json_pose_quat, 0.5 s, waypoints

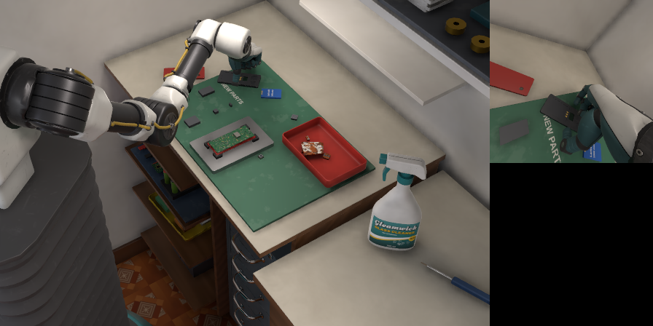R 644 -283 922, 0 0 -100, 100 9 0, 33, tips 16 14 109, 15 80 110, 6 43 74, -10 40 66, -22 39 60. Base. Camera -760 -795 2172, 64 23 -73, 33 -94 -1
{"arm": {"position": [0.644, -0.283, 0.922], "rotation": [0.000, 0.674, 0.739, 0.000], "gripper": 0.033, "thumb": [0.016, 0.014, 0.109], "index": [0.015, 0.080, 0.110], "middle": [0.006, 0.043, 0.074], "ring": [-0.010, 0.040, 0.066], "little": [-0.022, 0.039, 0.060]}, "base": [0.000, 0.000, 0.000]}

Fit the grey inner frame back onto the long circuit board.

{"arm": {"position": [0.653, -0.280, 0.918], "rotation": [0.000, 0.664, 0.747, 0.000], "thumb": [0.015, 0.013, 0.110], "index": [0.016, 0.080, 0.110], "little": [-0.021, 0.039, 0.059]}}
